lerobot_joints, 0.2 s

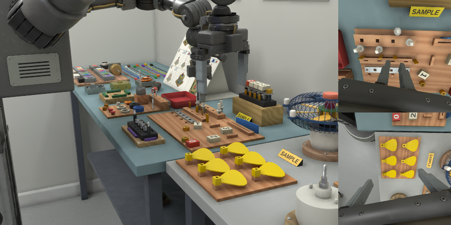R joints 134 47 -130 120 -71 22 -131, 450 -350 1073, 0 0 -100, 95 31 0, 110. L joints 99 6 -112 80 -71 12 -23, 567 79 927, 0 0 -100, -13 -99 0, 22. Torso joints 748. Base. Camera 69 -1175 1274, 28 92 -28, 95 -30 -3
{"right_j1.pos": 134.1, "right_j2.pos": 46.6, "right_j3.pos": -129.9, "right_j4.pos": 120.0, "right_j5.pos": -70.7, "right_j6.pos": 22.2, "right_j7.pos": -131.2, "right_grip.pos": 100, "left_j1.pos": 98.7, "left_j2.pos": 6.3, "left_j3.pos": -111.8, "left_j4.pos": 80.0, "left_j5.pos": -70.9, "left_j6.pos": 12.1, "left_j7.pos": -23.4, "left_grip.pos": 20, "t1.pos": 748.0, "forward.pos": 0.0, "left.pos": 0.0, "turn_left.pos": 0.0}

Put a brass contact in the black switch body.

{"right_j1.pos": 134.1, "right_j2.pos": 46.6, "right_j3.pos": -129.9, "right_j4.pos": 119.9, "right_j5.pos": -70.7, "right_j6.pos": 22.3, "right_j7.pos": -131.2, "right_grip.pos": 100, "left_j1.pos": 97.6, "left_j2.pos": 6.1, "left_j3.pos": -112.3, "left_j4.pos": 79.3, "left_j5.pos": -70.1, "left_j6.pos": 11.3, "left_j7.pos": -23.8, "left_grip.pos": 20, "t1.pos": 747.9, "forward.pos": 0.0, "left.pos": 0.0, "turn_left.pos": 0.0}
